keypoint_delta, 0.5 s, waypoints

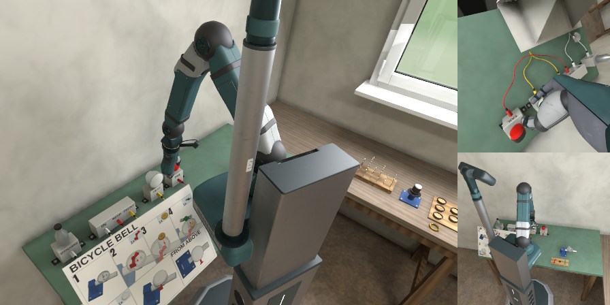R -150 791 891, 12 77 63, -40 62 -68, 18, tips 15 24 124, 15 70 125, 6 43 74. Camera 953, 5 61 79, 100 -9 0

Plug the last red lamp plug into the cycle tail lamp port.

R500500500515477526484523474t500473501i501529500m498522543
